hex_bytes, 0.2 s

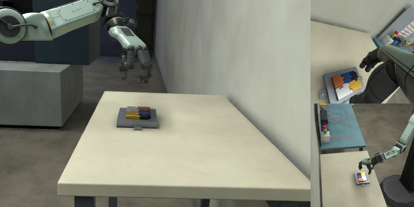R -62 192 1055, 1 100 -3, 67 -3 -74, 80, tips 19 7 149, 31 105 150, 8 106 150, -13 49 79. Camera 1195, 1 26 97, 100 -5 0

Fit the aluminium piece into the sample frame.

7FB8067A680980A7474E4800800800800800800800800800800800800
